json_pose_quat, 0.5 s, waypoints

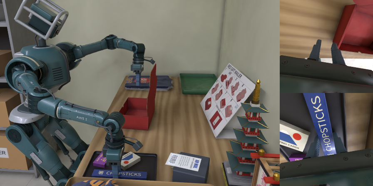R 560 -499 20, 0 0 -100, 9 -100 0, 35. L 512 188 143, 1 -15 -99, 2 -99 15, 28. Base. Camera 785 -1233 617, -17 92 -35, 98 18 -1
{"right": {"position": [0.560, -0.499, 0.020], "rotation": [0.000, 0.999, 0.046, 0.001], "gripper": 0.035}, "left": {"position": [0.512, 0.188, 0.143], "rotation": [0.073, 0.997, 0.008, 0.003], "gripper": 0.028}, "base": [0.000, 0.000, 0.000]}

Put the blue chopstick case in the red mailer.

{"right": {"position": [0.560, -0.498, 0.107], "gripper": 0.032}, "left": {"position": [0.512, 0.187, 0.142]}, "base": [0.000, -0.001, 0.000]}
